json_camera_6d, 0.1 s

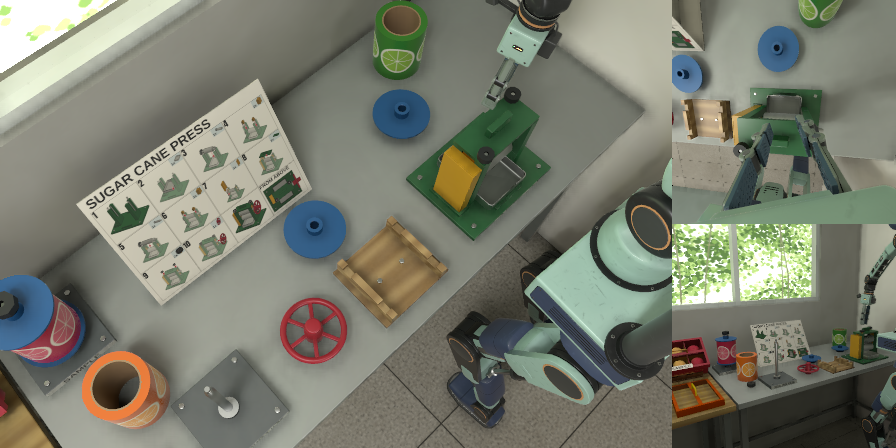R 300 -251 1156, -11 44 89, 50 -75 43, 42. Base. Camera 1982, -1 -41 -91
{"arm": {"position": [0.300, -0.251, 1.156], "rotation": [-0.857, -0.496, 0.140, 0.504, -0.748, 0.433], "gripper": 0.042}, "base": [0.000, 0.000, 0.000]}

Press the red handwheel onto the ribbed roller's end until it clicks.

{"arm": {"position": [0.259, -0.230, 1.155], "rotation": [-0.902, -0.431, 0.030, 0.383, -0.766, 0.515], "gripper": 0.049}, "base": [0.000, 0.000, 0.000]}
